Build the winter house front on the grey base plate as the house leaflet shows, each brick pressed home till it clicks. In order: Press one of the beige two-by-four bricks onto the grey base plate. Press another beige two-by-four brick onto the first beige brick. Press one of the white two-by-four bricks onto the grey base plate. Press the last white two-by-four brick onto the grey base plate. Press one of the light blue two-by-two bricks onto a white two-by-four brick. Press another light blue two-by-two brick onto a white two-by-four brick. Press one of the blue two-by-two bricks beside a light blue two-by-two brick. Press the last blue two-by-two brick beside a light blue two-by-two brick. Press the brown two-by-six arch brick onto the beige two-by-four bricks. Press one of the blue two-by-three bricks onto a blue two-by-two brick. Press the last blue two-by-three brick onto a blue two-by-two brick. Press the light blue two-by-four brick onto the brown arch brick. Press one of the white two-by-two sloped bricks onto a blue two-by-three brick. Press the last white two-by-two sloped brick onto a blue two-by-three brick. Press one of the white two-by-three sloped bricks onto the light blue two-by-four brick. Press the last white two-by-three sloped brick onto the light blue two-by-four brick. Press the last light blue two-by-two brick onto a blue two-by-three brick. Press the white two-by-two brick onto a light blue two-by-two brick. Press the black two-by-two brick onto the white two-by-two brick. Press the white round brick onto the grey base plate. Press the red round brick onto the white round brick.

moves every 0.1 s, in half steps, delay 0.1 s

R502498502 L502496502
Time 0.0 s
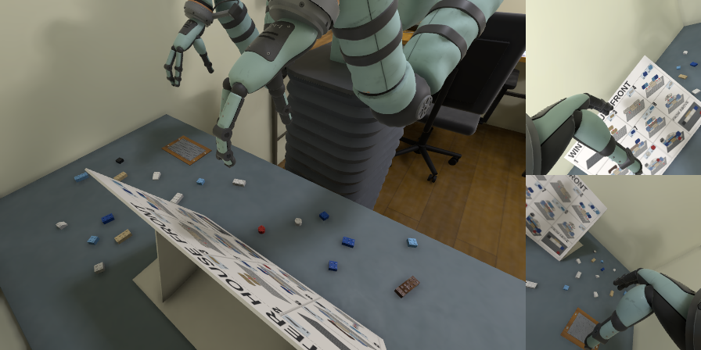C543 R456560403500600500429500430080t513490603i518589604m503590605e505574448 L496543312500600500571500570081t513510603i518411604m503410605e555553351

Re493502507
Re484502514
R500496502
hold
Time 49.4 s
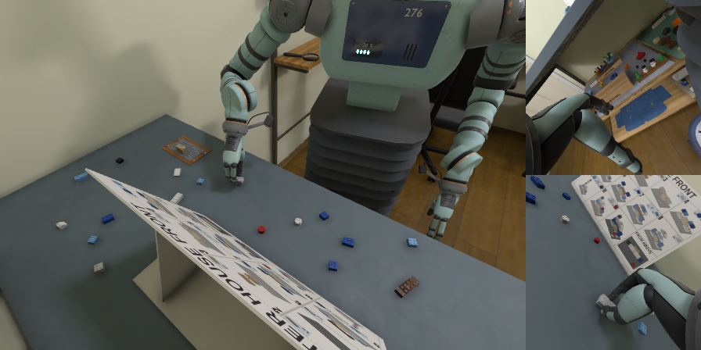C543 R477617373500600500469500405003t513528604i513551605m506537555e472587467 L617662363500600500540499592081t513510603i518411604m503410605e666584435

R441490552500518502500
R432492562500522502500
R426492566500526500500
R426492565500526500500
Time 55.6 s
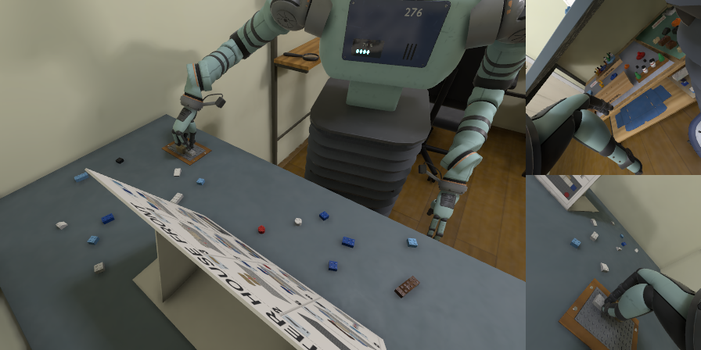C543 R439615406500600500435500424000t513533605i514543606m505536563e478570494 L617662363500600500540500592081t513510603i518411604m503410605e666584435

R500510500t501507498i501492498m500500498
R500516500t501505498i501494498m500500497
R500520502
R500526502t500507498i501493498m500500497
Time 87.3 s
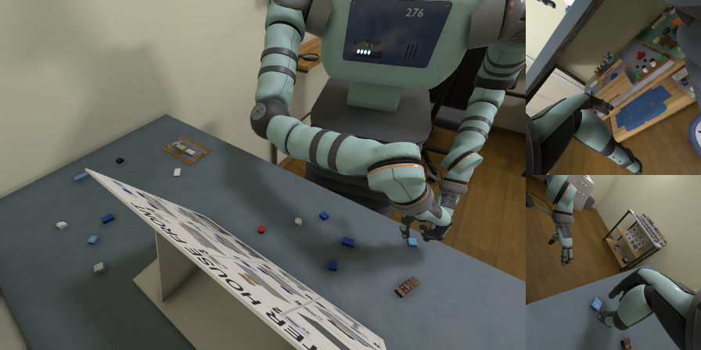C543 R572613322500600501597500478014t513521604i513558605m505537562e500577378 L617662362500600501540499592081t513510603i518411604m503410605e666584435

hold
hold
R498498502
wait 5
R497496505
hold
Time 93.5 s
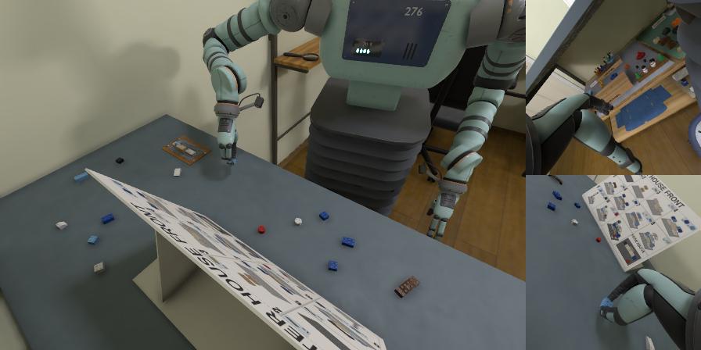C543 R471611385501600500475500403004t513527604i513550605m505537554e460562480 L617662363500600500540500592081t513510603i518411604m503410605e666584435

R409498557500540502500
R416498554502534502500e527488537
R426498548502530502500
R435502541500526502500
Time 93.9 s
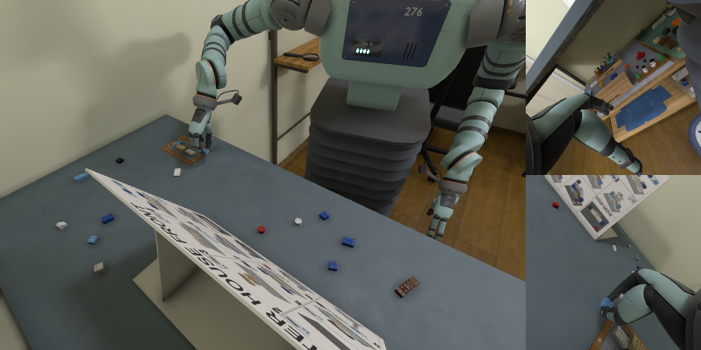C543 R452611397501600500448500415004t513527604i513550605m505537554e466557491 L617662363500600500540500592081t513510603i518411604m503410605e666584435

R448508533500520502500
R459512526502514502500
R474514518502508502500
R487516508
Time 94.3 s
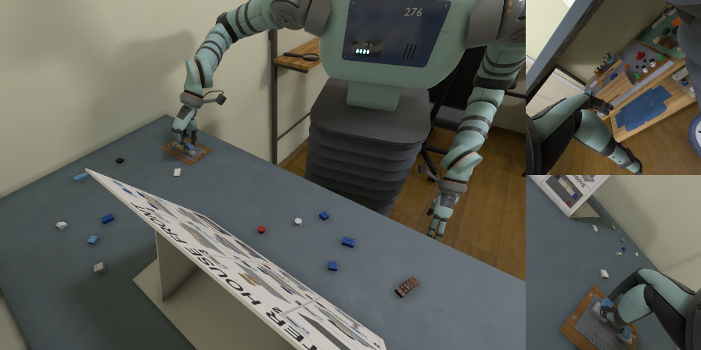C543 R440613405500600500436500423004t513527604i513550605m505537554e469556494 L617662363500600500540500592081t513510603i518411604m503410605e666584435

R494514503
R500508500
hold
hold
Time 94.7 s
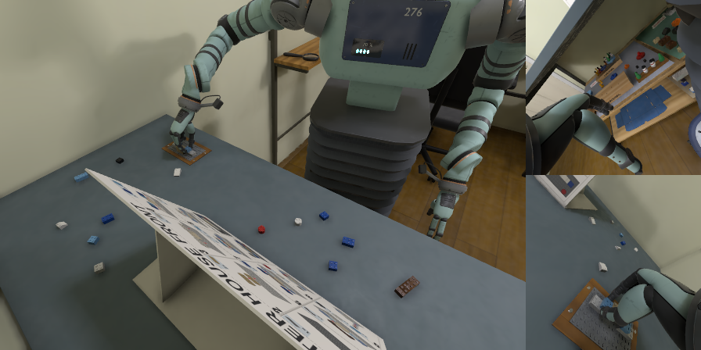C543 R438616406500600500435500424004t512527604i513550605m505537554e470558494 L617662363500600500540500592081t513510603i518411604m503410605e666584435

hold
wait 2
R498498502t502513496i502487495m500501499
R497498505
R499498506
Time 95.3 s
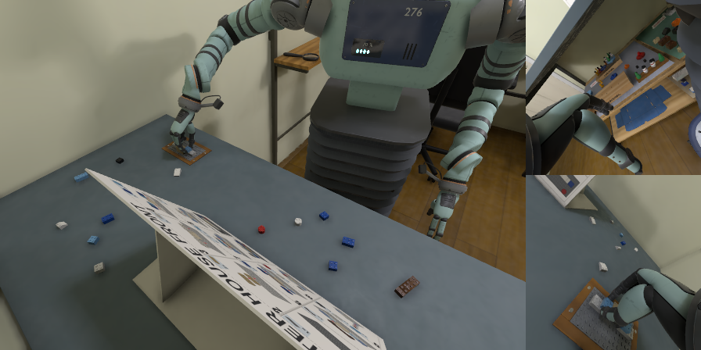C543 R437616406500600500435500424004t512527604i513550605m505537553e470558494 L617662363500600500540500592081t513510603i518411604m503410605e666584435

R503498506
R507498505
R506498503
hold
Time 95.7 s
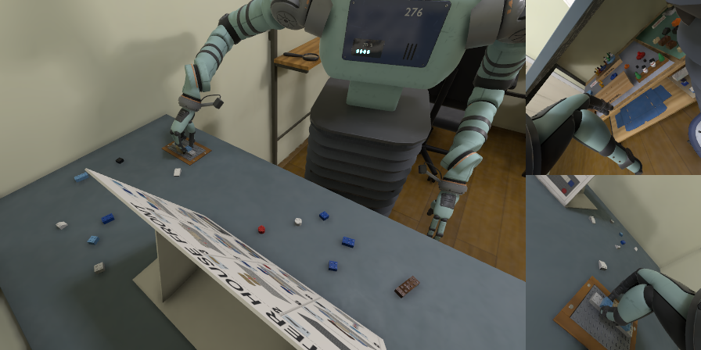C543 R438616407500600500435500424004t513528604i513551605m505538553e471558495 L617662363500600500540499592081t513510603i518411604m503410605e666584435

R505498503
Rt502510497
hold
hold
R502498498t503519492i505476489m500499501
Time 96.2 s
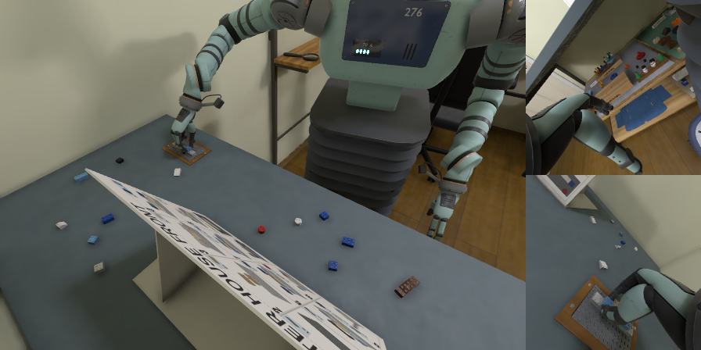C543 R438616407500600500435500424003t513529604i513552605m505538553e471558495 L617662363500600500540499592081t513510603i518411604m503410605e666584435

R499500496t504530484i507466480
R501502496t505533481i508464477
R502506498t505534481i508465478
R502510498m500501499
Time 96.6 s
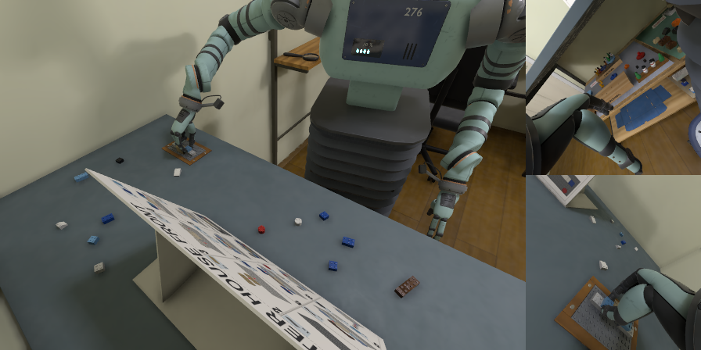C543 R438616407500600500435500424002t513529604i513550605m505537553e470558495 L617662363500600500540500592081t513510603i518411604m503410605e666584435

R500512498
R500514498
R500514498
hold
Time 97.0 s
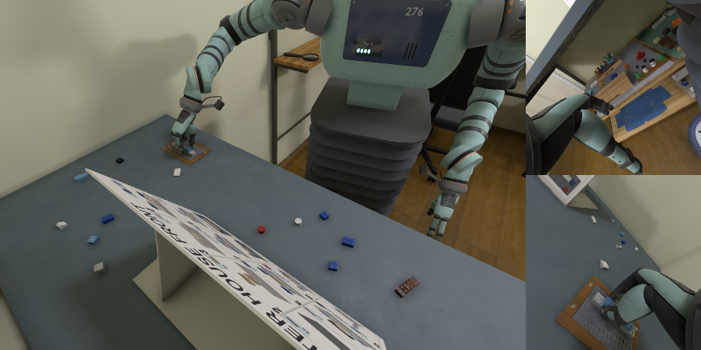C543 R438617407499600500435499424002t512529604i513550605m505538552e471559495 L618662363500600500540500592081t513510603i518411604m503410605e666584435

hold
hold
R500504498
R500498498t504527487i506473486
R500498498t501510497i502490497
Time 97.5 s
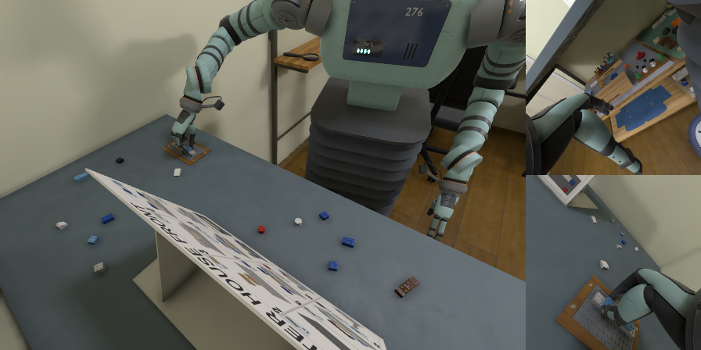C543 R438617407500600500435500424002t512529604i513550605m505538552e471559495 L618662363500600500540500592081t513510603i518411604m503410605e666584435

Rt500499500i500501500
Rt500499500i500501500
Rt500499500i500502500
Rt500498500i500502500
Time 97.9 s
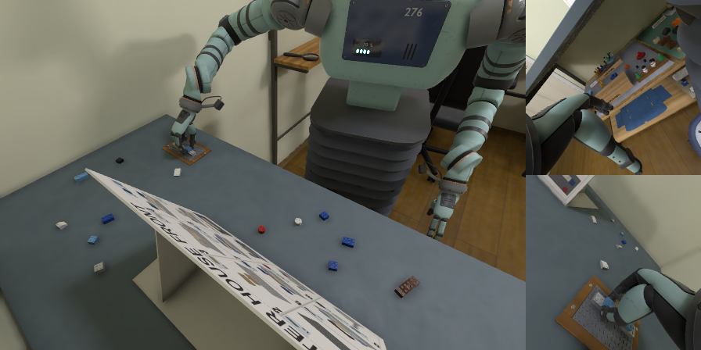C543 R438617407500600500435500424006t512526604i513552605m505538552e470559495 L617662363500600500540500592081t513510603i518411604m503410605e666584435

Rt500498500i500502500
hold
R502494498t501496500i500502500m500499502
R509486493t501495500i500503500m500499505
R520478485i500503500m500498506
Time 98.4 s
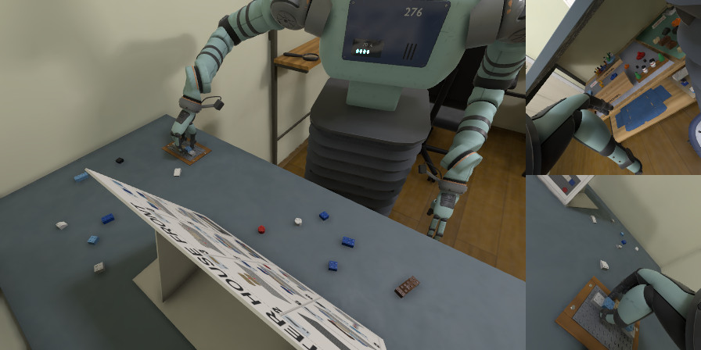C543 R438617406500600500435500424010t512523604i513555605m505537553e470559495 L617662363500600500540500592081t513510603i518411604m503410605e666584435

R539478473m500499506
R557486460500502500500i500502500m500500505
R576492447500504500500
R588492436
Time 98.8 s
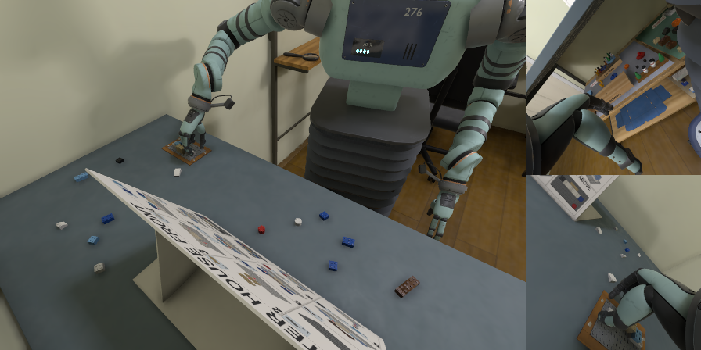C543 R448613400500600500434500425014t513520604i513558605m506536561e469561492 L617662363500600500540500592081t513510603i518411604m503410605e666584435

R597492428500504498500m500500501
R603494426500504498500
R605496427500504500500
R605496427500504500500
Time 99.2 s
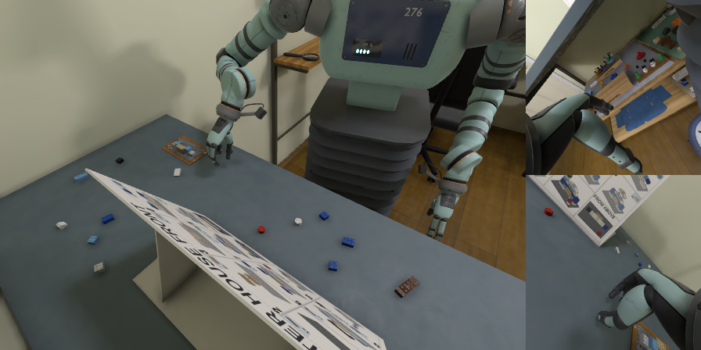C543 R470613385500600500432500427015t513520604i513559605m506536562e468578476 L617662363500600500540499592081t513510603i518411604m503410605e666584435

R603494426500504498500
R603492426500504498500
R605492427500504500500
R603494429500504500500
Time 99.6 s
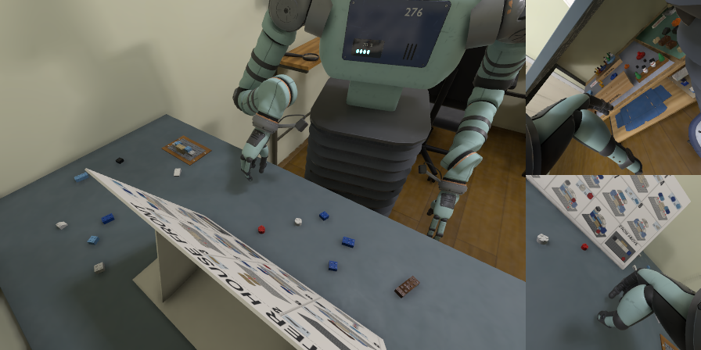C543 R493612369500600500429500430015t513520604i513559605m506536562e482599450 L617662363500600500540499592081t513510603i518411604m503410605e666584435

R601496430500504500500e596530402
R598496432500504500500e583514412
R587494440e573502426
R574494448500502498500e558496440
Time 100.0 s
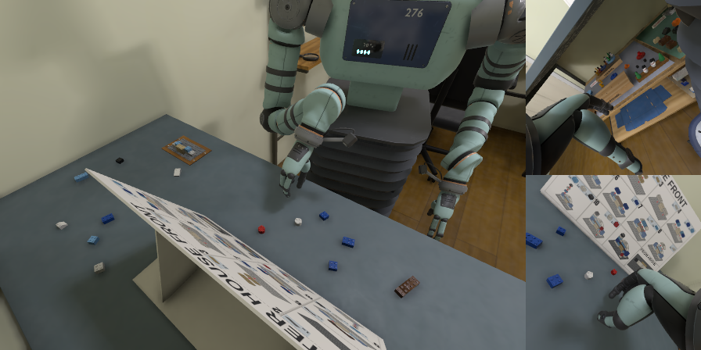C543 R516611354499600500427500432015t513520604i513559605m506536562e505607429 L617662362500600500540499592081t513510603i518411604m503410605e666584435

R561498457e542492454
R548502467e530492466
R534506479e515494480
R518508487e505498489
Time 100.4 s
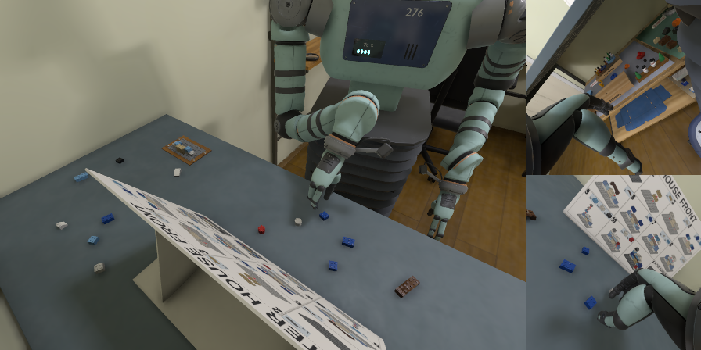C543 R529612345500600500426500432015t513520604i513559605m506536562e516605418 L618662362500600500540499592081t513510603i518411604m503410605e666584435

R507504495e499498494
hold
R498498502
hold
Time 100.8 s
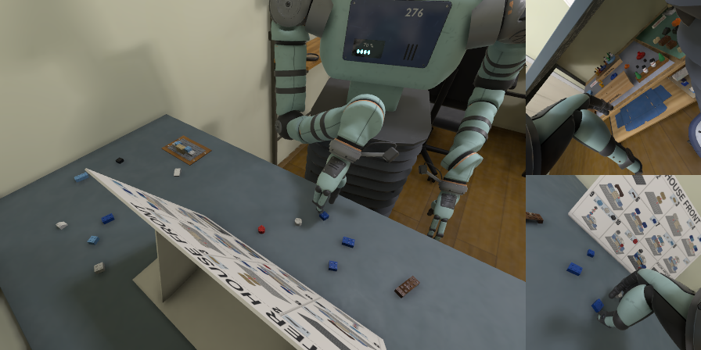C543 R531613344500600500426500432015t513520604i513559605m506536562e516605416 L617662362500600500540499592081t513510603i518411604m503410605e666584435

R498498502500502500500
hold
hold
R497508496500522500500e513498492
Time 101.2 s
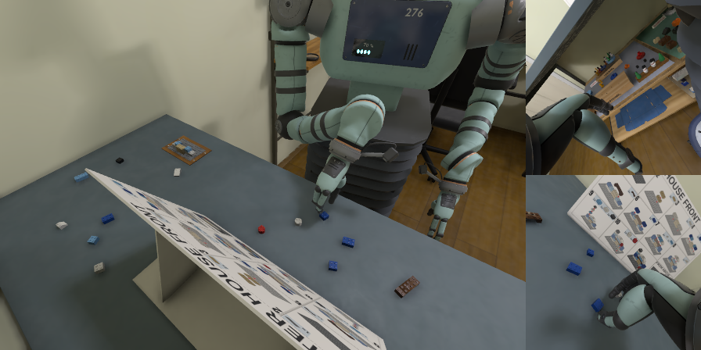C543 R531613344500600500426500433015t513520604i513559605m506536562e517605417 L618662362500600500540499592081t513510603i518411604m503410605e666584435

R497520492500542500500e526494484
R497522494500530500500e513496490
R498518498498510500500e490500497
R498512502e482500498
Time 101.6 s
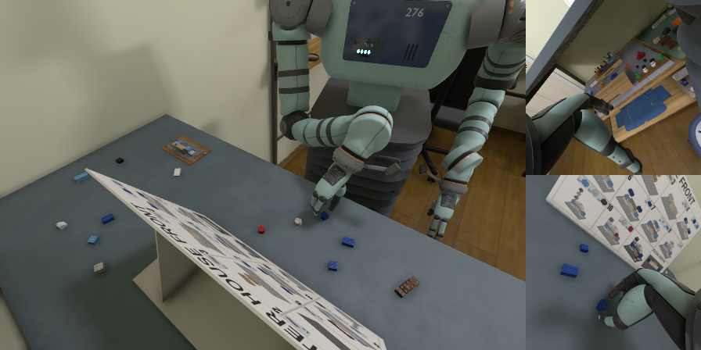C543 R530617342500600500414500449015t513520604i513559605m506536562e520604415 L618662362500600501540499592081t513510603i518411604m503410605e666584435

R498508502t500502500i500498500e484500498
R498504502t500504500i500496500e490498497
Rt500504500
Rt500504500i500496500
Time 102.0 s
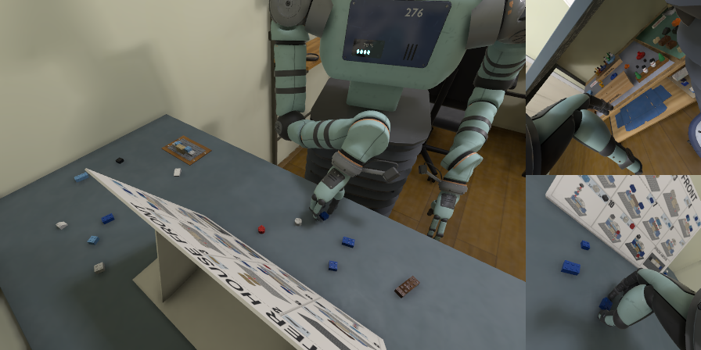C543 R530619342500600500414500449012t513522604i513557605m506536562e516604414 L617662362500600500540499592081t513510603i518411604m503410605e666584435

Rt500504500i500496500
Ri500496500
Rt500503500i500496500
Rt500504500i500495500
Rt500504499i500496499
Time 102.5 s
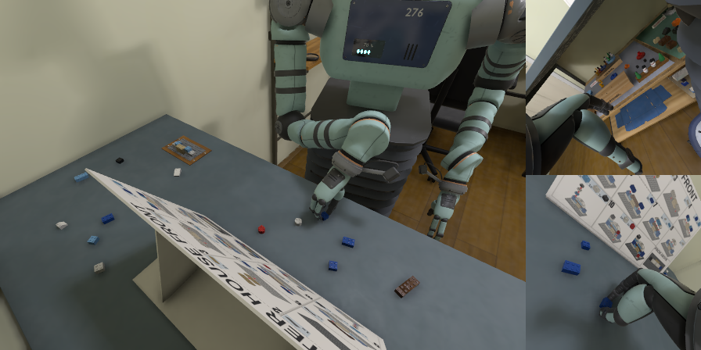C543 R530619342500600500414500449006t513526604i513552606m506536562e516604414 L617662362500600500540499592081t513510603i518411604m503410605e666584435

Rt500508497i501491497m500500498
Rt501513496i502487495m500500497
Ri502488495
Rt501514496i502487496m500500497
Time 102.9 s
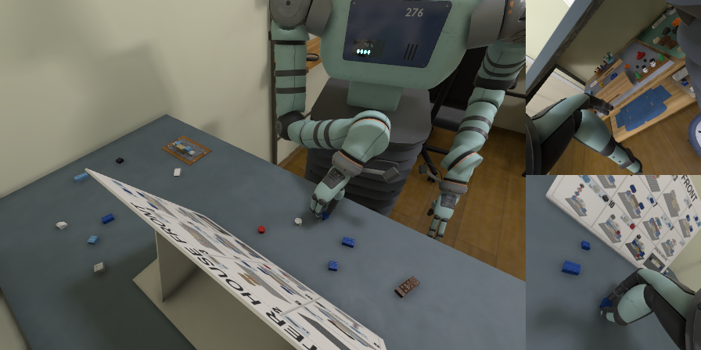C543 R530619342500600500414500449004t513527604i513550605m506536560e516604414 L618662362500600500540499592081t513510603i518411604m503410605e666584435

Rm500500497
Ri502488496
R498496502
R496486503t501513496i502487495m500500497e501500496
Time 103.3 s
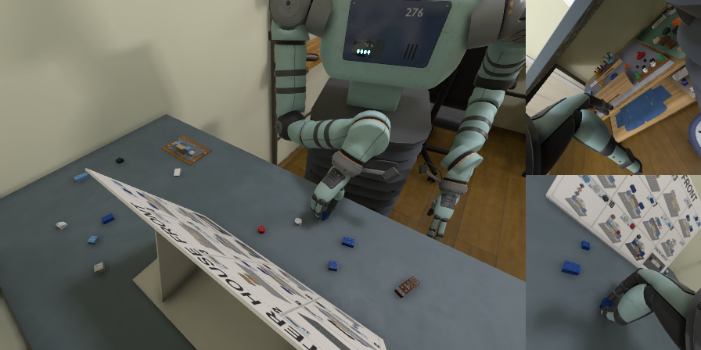C543 R530619342500600500414500449003t513528604i513551606m506537557e516604414 L618662362500600500540499592081t513510603i518411604m503410605e666584435

R491474507e501500496
R478468517500498500500
R460470530
R439480545500496500500m500501499
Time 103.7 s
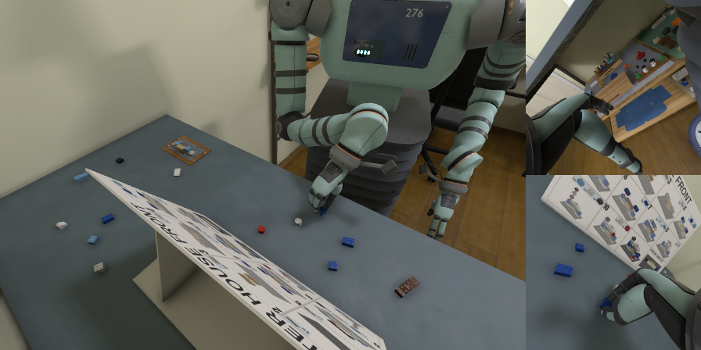C543 R528615344500600500414500449003t513527604i513550605m506537554e516605415 L618662362500600501540499592081t513510603i518411604m503410605e666584435

R423490557500492500500
R410494565500490500500e419502570
R402496570502490502500
R401496572502490502500
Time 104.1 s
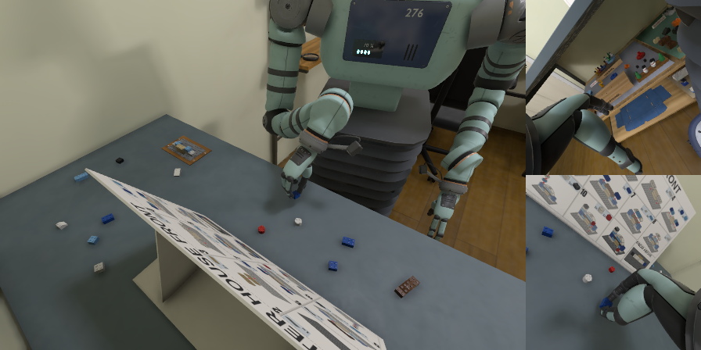C543 R511612355501600499417500444004t513527604i513550605m506538553e504606427 L618662362500600500540499592081t513510603i518411604m503410605e666584435

R403496572500488500500e384460594
R401496572500488500500e373434604
R401496572502488502500e384412613
R401494572502488502500
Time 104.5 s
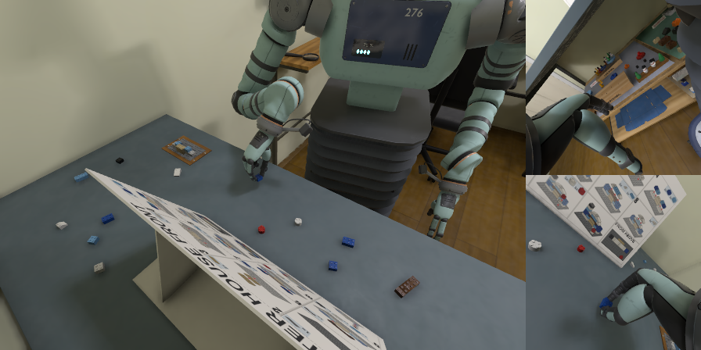C543 R489612371501600500422500437004t513527604i513550605m506538553e478597448 L617662362500600500540499592081t513510603i518411604m503410605e666584435

R402494570500488500500
R404494569500488500500
R410494565500490500500
R417494560500490500500
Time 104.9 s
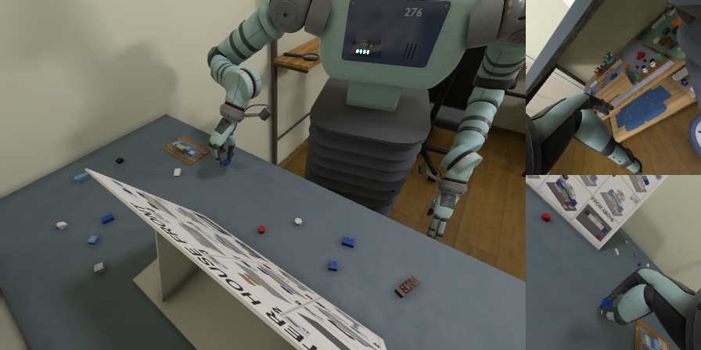C543 R467611386500600500429500430004t513527604i513550605m506538553e461572474 L617662363500600500540500592081t513510603i518411604m503410605e666584435

R425496555500492502500
R434496547498494502500
R443498540498496500500
R454506532500496500500
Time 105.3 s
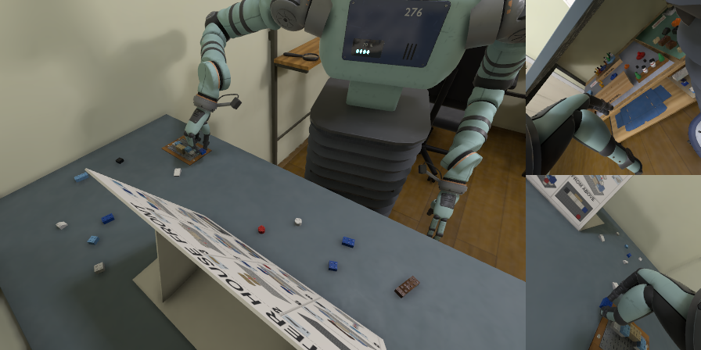C543 R449611398500600500434500425004t513527604i513550605m506538553e462553488 L617662363500600500540500592081t513510603i518411604m503410605e666584435

R467512525
R480516515
R491516507500500502500
R498512500
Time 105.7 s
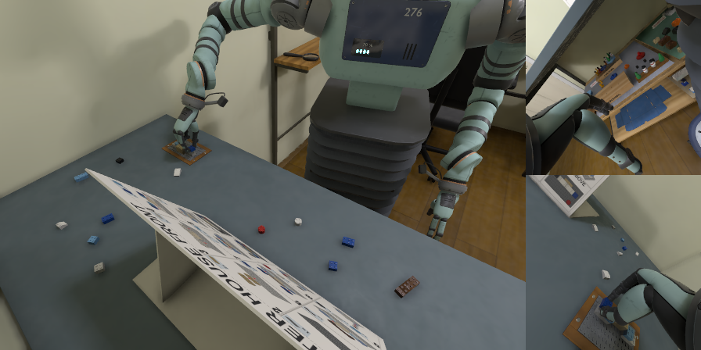C543 R441614403500600500435500424004t513527604i513550605m506538553e464549492 L617662363500600500540500592081t513510603i518411604m503410605e666584435

R502508498
hold
hold
hold
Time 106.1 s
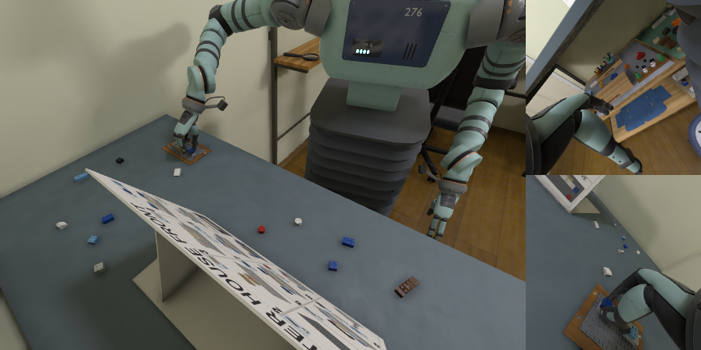C543 R441616404500600500435500424004t513527604i513550605m506538553e464551492 L617662363500600500540500592081t513510603i518411604m503410605e666584435

R500500500
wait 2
R498498502
R497500506
R499500506
R503498506
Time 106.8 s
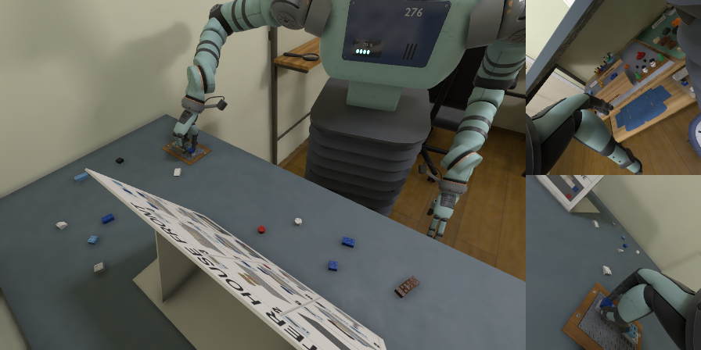C543 R440616404500600500435500424004t513528604i513551605m506538553e465550492 L617662363500600500540500592081t513510603i518411604m503410605e666584435

R505500505
R505500503
R505498503
hold
